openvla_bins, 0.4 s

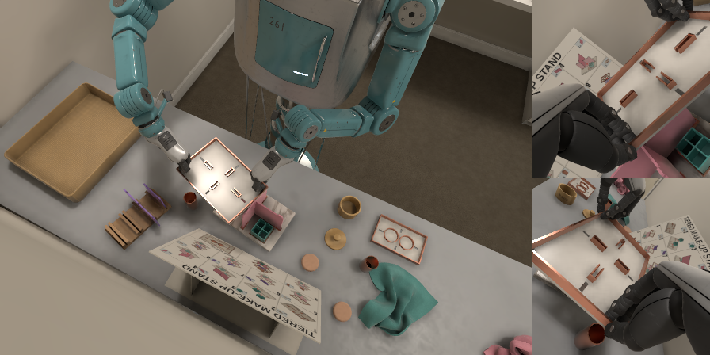R -239 -37 920, -6 44 90, 71 65 -27, 0, tips 16 39 124, 24 52 126, 7 52 125. L -10 12 914, -7 44 89, 70 -62 36, 0, tips 14 -40 124, 23 -52 126, 6 -54 125. Base. Camera 1009, 6 -44 -90

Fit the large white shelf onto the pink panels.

128 128 128 128 128 128 0 128 128 128 128 128 128 128 128 128 128 128 128 128 128 128 0 128 128 128 128 128 128 128 128 128 122 143 159
